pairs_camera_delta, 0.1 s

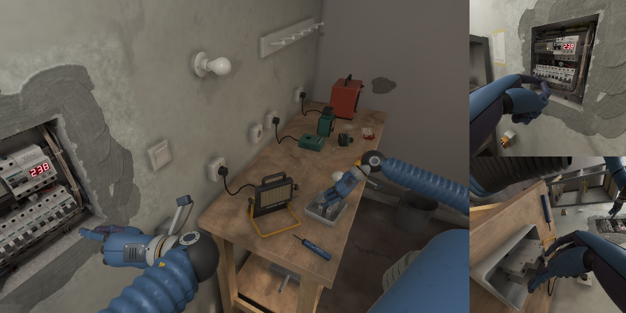R 388 177 1102, -41 48 77, -64 45 -62, 42, tips 15 1 143, 15 80 142, 7 35 77, -9 32 68. L -260 179 602, -49 10 86, 87 5 49, 0, tips 34 -90 107, 30 -119 142, 6 -31 68, -9 -29 62. Camera 846, -6 -83 -55

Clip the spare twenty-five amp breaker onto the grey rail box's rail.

R: position x=+2 y=-5 z=-5 grip=-2 thumb thumb_x=+0 thumb_y=+2 thumb_z=+0 index index_x=+0 index_y=+0 index_z=+0 middle middle_x=+0 middle_y=+0 middle_z=+3 ring ring_x=+0 ring_y=-1 ring_z=+1 | L: thumb thumb_x=+0 thumb_y=-1 thumb_z=+0 middle middle_x=+0 middle_y=+0 middle_z=+1 ring ring_x=+0 ring_y=+1 ring_z=+1
